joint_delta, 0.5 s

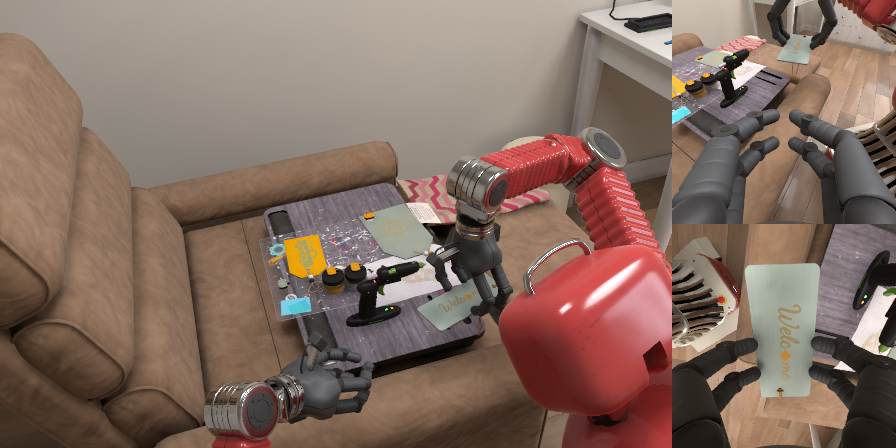R joints 151 60 -83 128 120 -106 101, 459 -248 232, 0 -1 -100, 88 -48 1, 54, tips 18 -34 136, 18 36 136, -18 36 137, -18 -35 136. L joints 95 26 -36 106 108 -84 57, 559 -16 229, -23 -83 -50, -96 26 0, 9, tips 18 13 146, 18 -13 147, -18 -13 147, -18 13 147. Torso joints 6. Camera 237 512 990, 43 -67 -60, -87 -49 -7

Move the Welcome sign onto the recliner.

R468390437530443616768485t500503500i500493498m500494499r500507498 L501500500500500500501499t500500500i500500500m500500500r500500500
